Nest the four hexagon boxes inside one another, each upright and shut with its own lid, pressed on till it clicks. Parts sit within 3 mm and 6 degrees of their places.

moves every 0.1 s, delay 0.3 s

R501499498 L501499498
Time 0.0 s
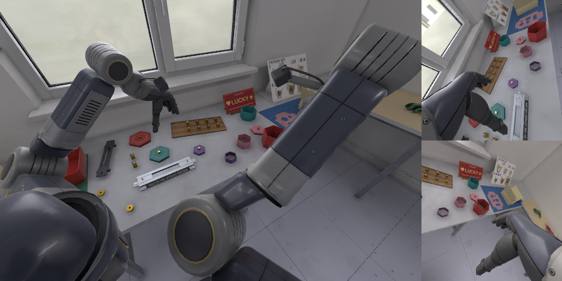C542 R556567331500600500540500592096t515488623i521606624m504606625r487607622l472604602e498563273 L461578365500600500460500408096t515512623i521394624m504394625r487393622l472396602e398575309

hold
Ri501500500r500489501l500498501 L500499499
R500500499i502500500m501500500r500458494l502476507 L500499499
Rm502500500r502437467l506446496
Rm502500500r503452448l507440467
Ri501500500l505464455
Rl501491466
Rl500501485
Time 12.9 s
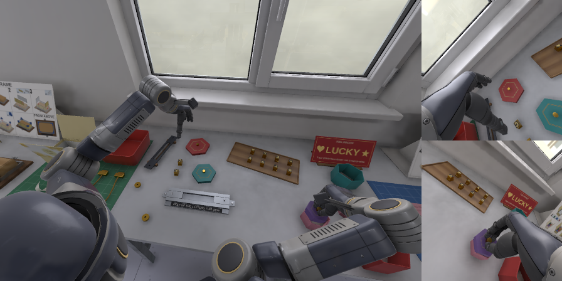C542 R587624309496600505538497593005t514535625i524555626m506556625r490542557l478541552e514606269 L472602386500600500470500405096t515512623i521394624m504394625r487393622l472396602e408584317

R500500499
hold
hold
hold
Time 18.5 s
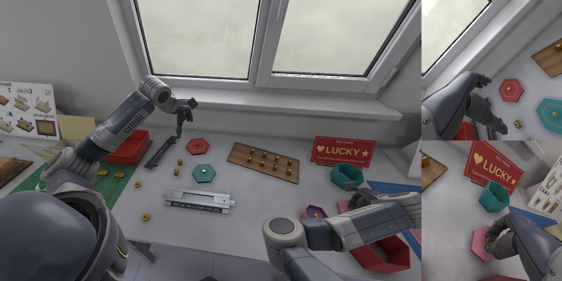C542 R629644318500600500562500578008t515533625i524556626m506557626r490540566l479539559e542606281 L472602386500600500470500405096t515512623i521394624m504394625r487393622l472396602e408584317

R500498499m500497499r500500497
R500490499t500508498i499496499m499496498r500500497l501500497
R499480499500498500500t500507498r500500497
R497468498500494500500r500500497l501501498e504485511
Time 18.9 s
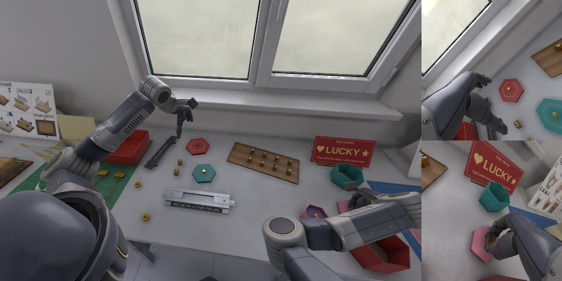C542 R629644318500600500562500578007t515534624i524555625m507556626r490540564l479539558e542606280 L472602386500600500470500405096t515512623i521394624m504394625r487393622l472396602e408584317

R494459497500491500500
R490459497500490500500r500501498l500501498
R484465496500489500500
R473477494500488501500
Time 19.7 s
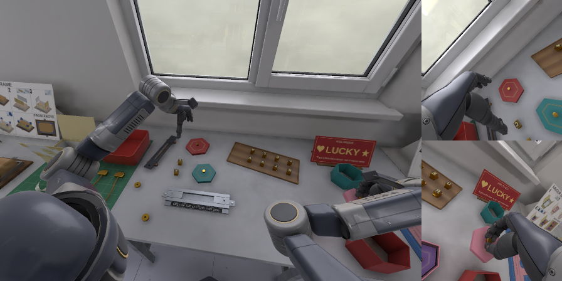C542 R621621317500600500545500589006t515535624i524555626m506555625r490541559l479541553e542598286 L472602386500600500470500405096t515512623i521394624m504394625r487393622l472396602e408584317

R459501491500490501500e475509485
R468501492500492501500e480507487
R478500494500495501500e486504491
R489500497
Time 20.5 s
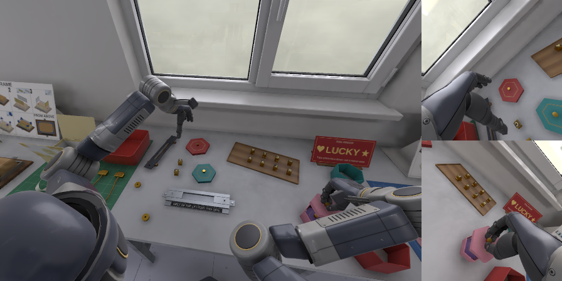C542 R591621311500600500518500598006t515535624i524555626m506555625r490541558l478542552e523604276 L472602386500600500470500405096t515512623i521394624m504394625r487393622l472396602e408584317

hold
hold
R501499499
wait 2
Ri499495498m501497499r500501499
hold
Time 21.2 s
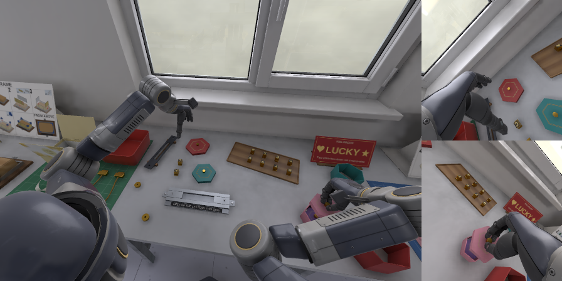C542 R591620311500600500518500598006t515535624i524555626m506555625r490541558l478542552e523604276 L472602386500600500470500405096t515512623i521394624m504394625r487393622l472396602e408584317

R500503498500499500500
R500510498
R500516497501499500500
R500520497503498500500
R500522497
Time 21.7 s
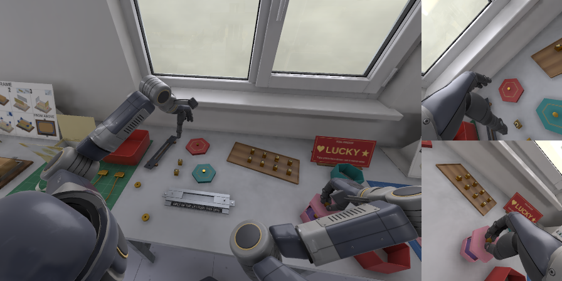C542 R591621311500600500517500599006t515534624i524555625m507556626r490542557l478542552e523604276 L472602386500600500470500405096t515512623i521394624m504394625r487393622l472396602e408584317

R500521497502499500500e495508490
R500517498
R500512499
R500507499
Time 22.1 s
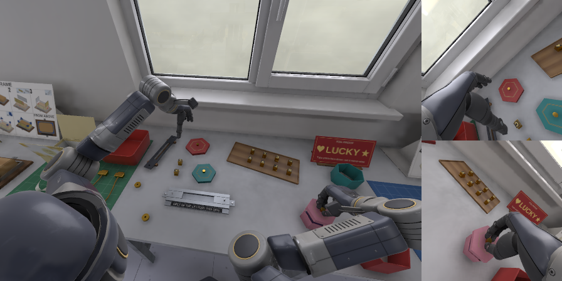C542 R590630311500600503515498599006t515534624i524555625m507556626r490542557l478542552e522609271 L472602386500600500470500405096t515512623i521394624m504394625r487393622l472396602e408584317

hold
hold
hold
R501503499
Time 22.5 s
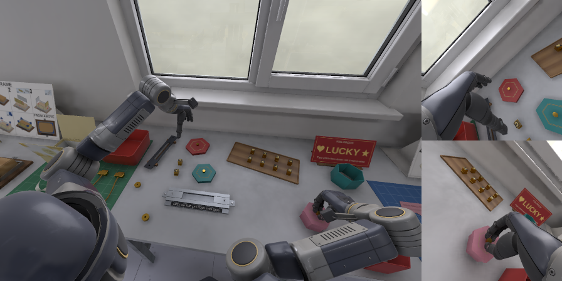C542 R590635310500600504515496599006t515534624i524555625m507556626r490542557l478542552e520611269 L472602386500600500470500405096t515512623i521394624m504394625r487393622l472396602e408584317

R501507499
R500508498
R501511499
R501513499
R501514499
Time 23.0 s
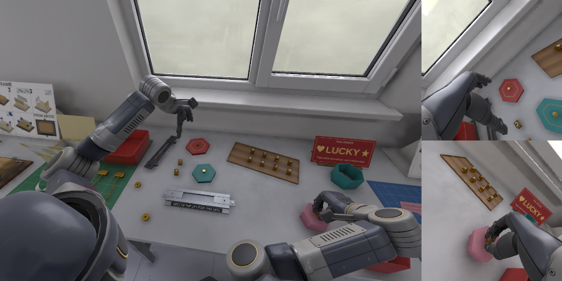C541 R591636311500600504515496599006t515534624i524555625m507556626r490542557l478542552e521611268 L472602386500600500470500405096t515512623i521394624m504394625r487393622l472396602e408584317

R501515499
hold
hold
R501503499
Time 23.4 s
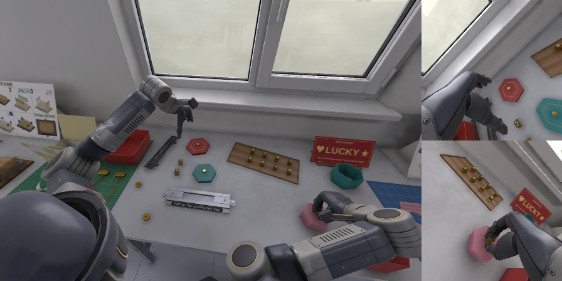C541 R591636311500600504515496599006t515535624i524555626m507556626r490542557l478542552e521612269 L473602386500600500470500405096t515512623i521394624m504394625r487393622l472396602e409584318

R503492501e502494508
R511478507500503500500e508486517
R519468514501507500500e514480524
R529472521501511500500e519478526
R537480527501514499500e521479525
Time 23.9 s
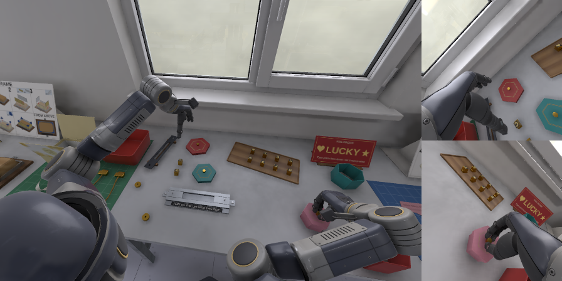C542 R591635311499600503515497599006t515534624i524555625m507556626r490542557l478542552e521611269 L472602386500600500470500405096t515512623i521394624m504394625r487393622l472396602e408584317

R540485530501516499500e522479522
R541486531500516499500i499497499m499496498
R540486531500517499500
R540488530501518499500
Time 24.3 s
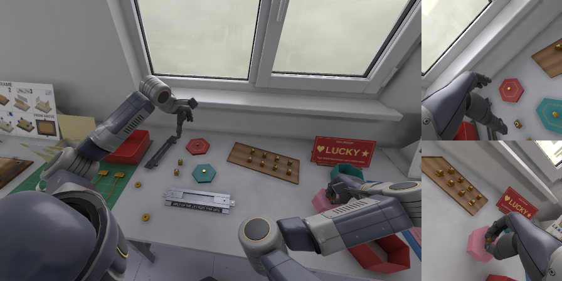C542 R603624320500600503530497595006t515534624i524555625m507556626r490542557l478542552e529602281 L472602386500600500470500405096t515512623i521394624m504394625r487393622l472396602e408584317

R541489531501517499500
R541490531501516500500e530479512
R540492531501515500500
R538494529501513499500
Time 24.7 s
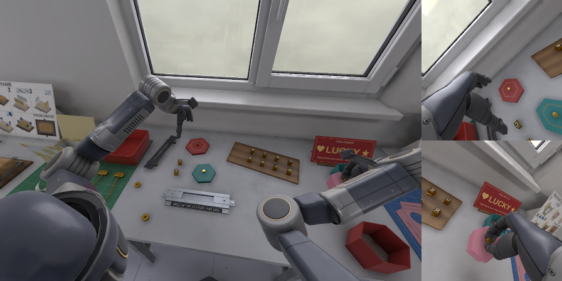C542 R621619334501600503553497585006t515534624i524555626m506556625r490542557l478542552e540593288 L472602386500600500470500405096t515512623i521394624m504394625r487393622l472396602e408584317

R530496523501509499500
R521496515501506499500
R511497507
R503499502
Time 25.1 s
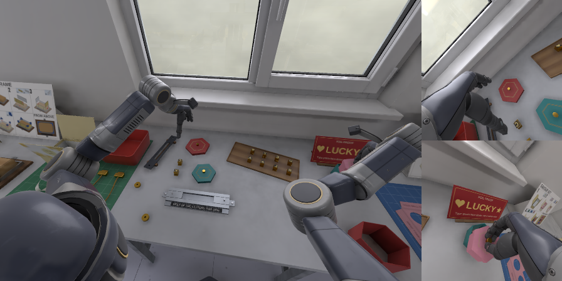C542 R638615348502600502570497571006t515534624i524555626m506556625r490542557l478542552e554585292 L472602386500600500470500405096t515512623i521394624m504394625r487393622l472396602e408584317

hold
hold
hold
hold
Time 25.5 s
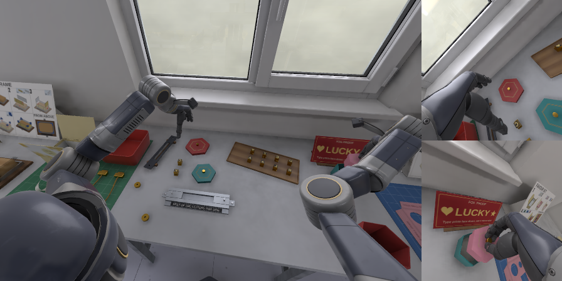C542 R644614352503600503574496567006t515534624i524555626m506556625r490542557l478542552e561582292 L472602385500600500470500405096t515512623i521394624m504394625r487393622l472396602e408584317

R500508498500500501500
R500517499500499502500
R501526499
R501531499e500512496
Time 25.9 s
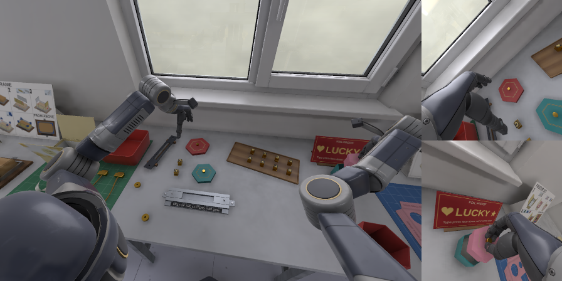C542 R644615352503600503574496567006t515534624i524555626m506556625r490542557l478542552e561582292 L472602385500600500470500405096t515512623i521394624m504394625r487393622l472396602e408584317

R500532498501500500500e500513496
R499528499e500511496
R500520499
R500513498t500508498i499496499m500497499
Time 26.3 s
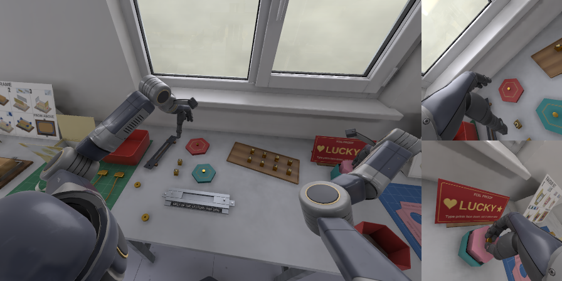C542 R644627352501600503573497568006t515534624i524555626m506556625r490542557l478542552e561586291 L472602386500600500470500405096t515512623i521394624m504394625r487393622l472396602e408584317

R500507498
hold
hold
hold
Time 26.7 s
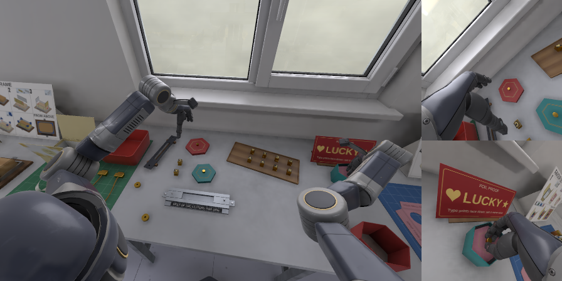C542 R644635352501600504573497568006t515535624i524555626m506556626r490542557l478542552e561591289 L472602386500600500470500405096t515512623i521394624m504394625r487393622l472396602e408584317

R500500499t500504499i499498499m500498499
Rt500501500i500501500m500500501
Rt500498500i500502500m500502500
R500499499t500497500i500503500m500503500
Rt500496500i500504500m500504500
R500498499t500493500i500508500m500508500r500500502l500499502
R500496498t500493500l500498504
R500494498t500496500m500504499r500498506l500500503
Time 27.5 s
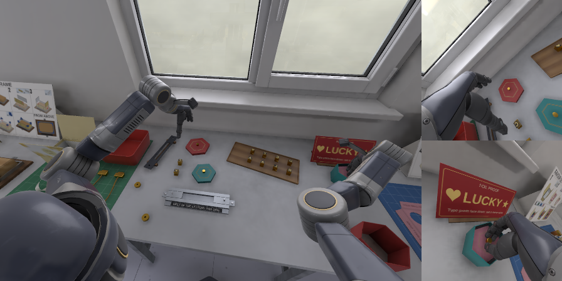C542 R644635352501600503573497568009t515533624i524557626m506558626r490542557l478542552e561591289 L472602386500600500470500405096t515512623i521394624m504394625r487393622l472396602e408584317

R500495499t500501500l500500503
Rr500499505
Ri500499499r500500502l500500502
Rr500500502
